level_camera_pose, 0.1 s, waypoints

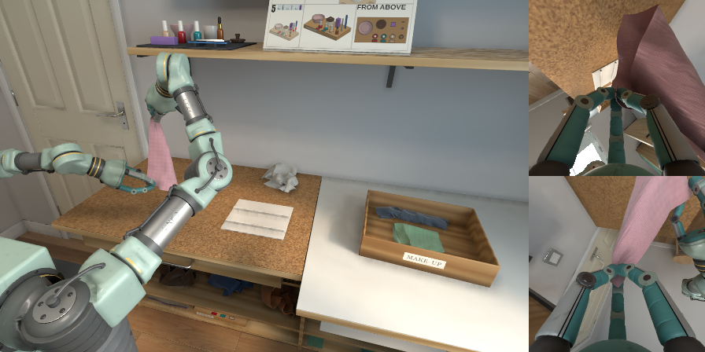R -336 269 901, -47 66 59, -79 -1 -62, 0, tips 0 -6 149, 6 3 148, -9 7 149. L -378 485 840, 73 56 39, -30 -25 92, 1, tips 0 7 148, 7 -5 148, -7 -5 149. Base. Camera 666, 0 47 88, 100 -1 0
R416567475453566559421499438000t500500500i500500500m500500500 L406621460573556539470475592001t500500500i500500500m500500500 B500500500

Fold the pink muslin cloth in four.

R416568478454567559421500438008t500516491i483490488m520487488 L404618457568563539462485591006t500484491i482511488m519512487
